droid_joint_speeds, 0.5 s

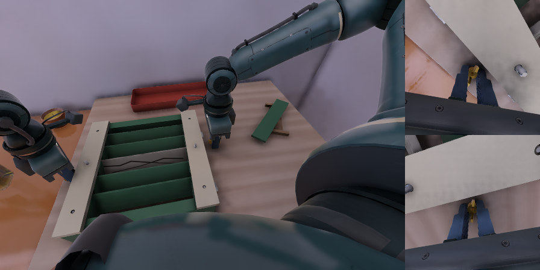R joints -54 132 43 125 100 -62 -6, 366 -215 19, 0 0 -100, 95 -32 0, 15. L joints 100 41 -107 108 -86 78 -4, 434 158 17, 0 0 -100, -94 -34 0, 15. Torso joints 322. Base. Head -28 48. Camera 99 -36 398, 60 -31 -74, -46 -89 0

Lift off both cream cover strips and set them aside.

[-0.02, 0.01, -0.01, -0.01, -0.02, 0.02, 0.01, 0.67, -0.01, 0.01, 0.00, -0.01, 0.00, -0.01, -0.02, 0.68, 0.000, 0.000, 0.000, 0.000, 0.00, 0.00]
